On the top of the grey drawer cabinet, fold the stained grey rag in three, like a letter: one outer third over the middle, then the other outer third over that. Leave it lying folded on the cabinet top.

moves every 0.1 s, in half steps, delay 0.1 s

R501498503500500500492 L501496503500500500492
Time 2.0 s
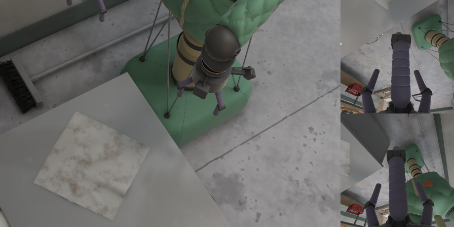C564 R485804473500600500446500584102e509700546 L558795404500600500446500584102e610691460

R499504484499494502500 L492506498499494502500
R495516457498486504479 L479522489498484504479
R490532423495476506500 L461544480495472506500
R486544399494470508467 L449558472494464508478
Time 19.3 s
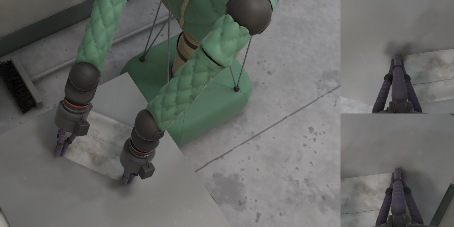C564 R468851384474581447404472504004e513772495 L514852366482595474402483506005e574735426

R504504506500500500495
hold
hold
hold
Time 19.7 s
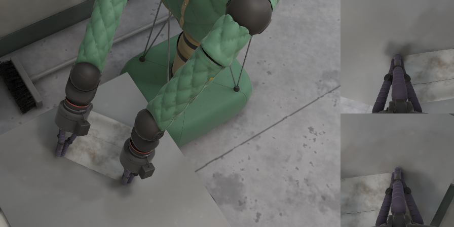C564 R469851384474580447404471504004e513772495 L514852366482595474402483506005e574735426

hold
hold
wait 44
R504500506503496499500 L501500507500502500500
R504486509503486504500 L502486510496512498500
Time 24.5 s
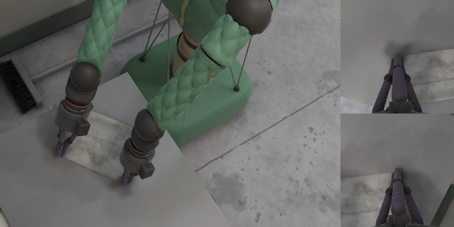C564 R469851384474580447404471504004e513772495 L514852366482595474402483506005e574735426

R504470513503472508500 L503472513492524498500
R506456519501462512500 L505458516487534498500
R505452521500460513500 L507454517487534500500
R507466517500470509500 L507468517489526499500
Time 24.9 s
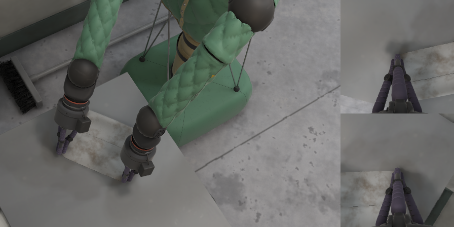C564 R469847386479580444406467489004e509763498 L515848368479594473403484520005e577730428

L504484509
R502494505
L499496502500500500500
hold
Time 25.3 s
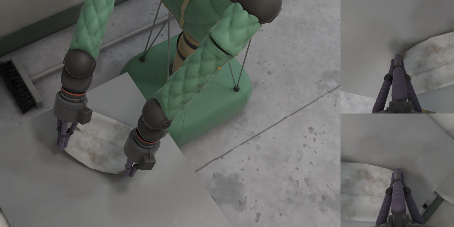C564 R470844387482579442409464479004e508761499 L515845369477593471405485529005e578728429

hold
L501496503
hold
hold
hold
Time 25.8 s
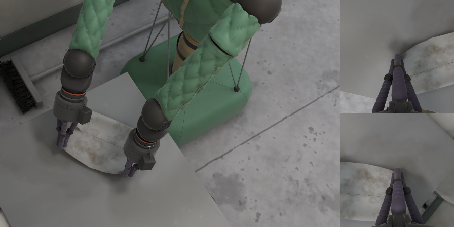C564 R470844387482579442409464479004e508760499 L515845369477593472405485528005e578728429

hold
R505486512500486504500 L504486511496512500500
R508476520502474510500 L508476520491524500500
R511468528500462513500 L511468528487532500500
R512466533502458514500 L512468533487536500500
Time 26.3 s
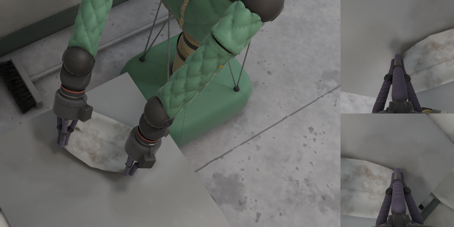C564 R470843389484579441412461471004e507758500 L516843370475592471408486536005e579727430

R515472537502456514500 L513474536487538498500
R515474537502456514500 L514480539487538498500
R516482539502456514500 L515484541487538498500
R517486542502454514500 L514488543487538500500
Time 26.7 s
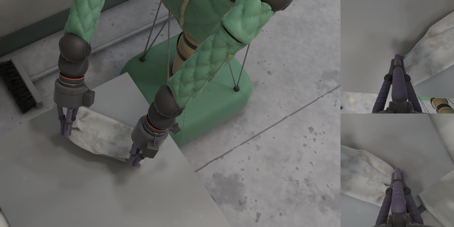C564 R473838394493579439426455450003e504750504 L518839376469590470418490556005e583721433

R517494542502454514500 L514492543487538500500
R518500540502454514500 L514500543487538500500
R517506538501454516500 L513508540485538499500
R516514539501456516500 L514514539485540499500
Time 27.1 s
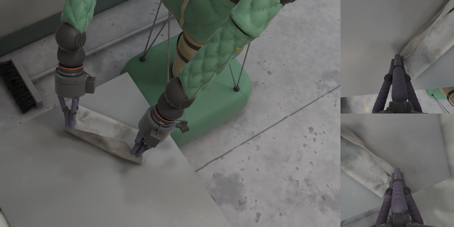C564 R476838401502579439446450433003e501745509 L520839382462588471433496574005e588718436

R516518539502456514500e480500508 L514518539485540499500
R516522539502456514500e481504506 L516520539487538500500
R515522537502454514500 L513522540487538500495
R516526539502454514500 L514522539487538500500
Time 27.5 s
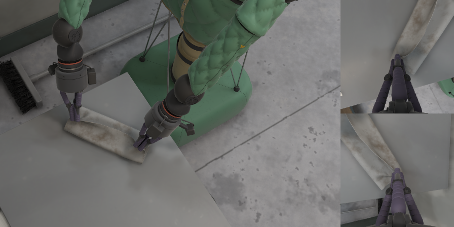C564 R479842408512581442473447420003e497744511 L523843389455585473454504589005e591720439

R514524539502456514500 L513522540487538498500
R515524537502456514500 L514522539487538498500
R514522534500462513500 L514520534487534498500
R511518528501468512500 L511516528489528499500
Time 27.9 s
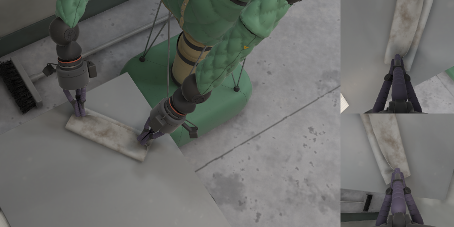C564 R481846413519582446496446416003e496745512 L525847394451584477472511596004e593722439

R508510520 L506510519
R504502511501490503500
hold
hold
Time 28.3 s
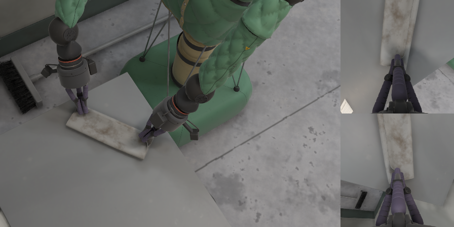C564 R482849416522583449507446416003e495746513 L526849397449583478482514597004e594724440

hold
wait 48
R501496503500500500513 L500496504500502500513
hold
hold
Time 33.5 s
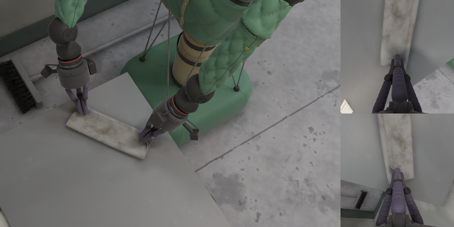C564 R482849415522583449507446416003e495746513 L526849397449583479482514597004e594724440

L501496503
hold
hold
R503496504
R504496511 L504494511e503506515
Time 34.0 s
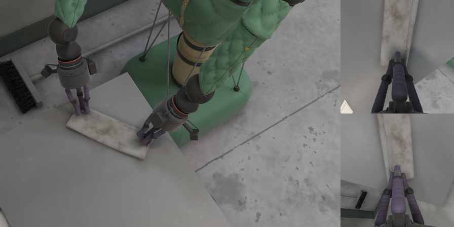C564 R482849415522583449507446416016e495746513 L526849397449583479482514597017e594724440

R508492520 L508492520e508504524
R512488533 L512486533e512498533
R517480542 L517482542e513492531
R517470547 L519470546e519476534
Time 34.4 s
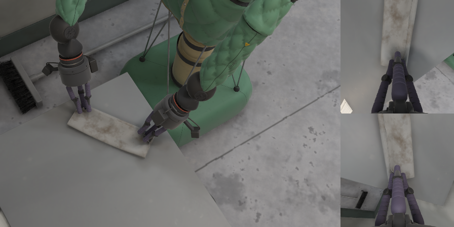C564 R483848418522583449507446416016e495744514 L527848399449583479482514597017e596724443

R516454548500500500529 L521456547498500499528e520464535
R510436550 L527436545
R507422553500500500540 L530422542500500500540
R500412549500500500540 L535412538500500500540
